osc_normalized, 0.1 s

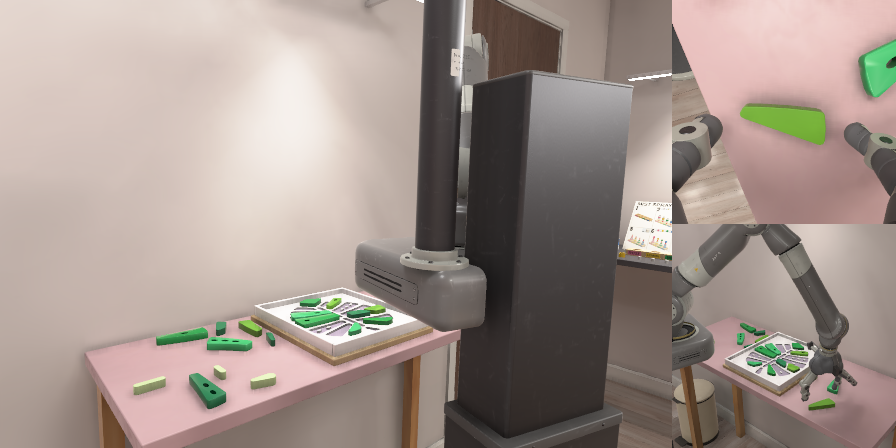R 450 -298 923, 2 18 -98, 100 -7 1, 103, tips 0 -64 176, 30 125 157, 0 62 178, -30 124 157. Base. Camera -535 515 1259, 91 -41 -12, -41 -91 1

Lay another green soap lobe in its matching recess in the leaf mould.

[0.000, 0.002, -0.020, 0.000, 0.000, 0.000, -0.36, 0.000, 0.000, 0.000, 0.000, 0.000, 0.000, 0.000, 0.000, 0.000, 0.000, 0.000, 0.000, 0.000, 0.000, 0.000]
